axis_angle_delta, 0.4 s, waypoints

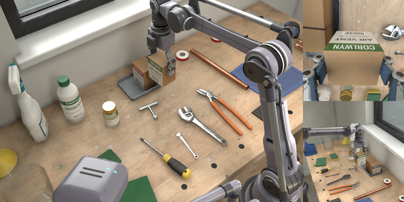R 516 -8 1038, 0 0 -100, -100 -9 0, 74. Camera -151 469 1768, 57 -36 -74, -58 -82 -4

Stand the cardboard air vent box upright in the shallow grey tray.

position: 10.4 7.1 0.7; rotation: 0.02 0.04 -1.00 4.7; gripper: 7.1
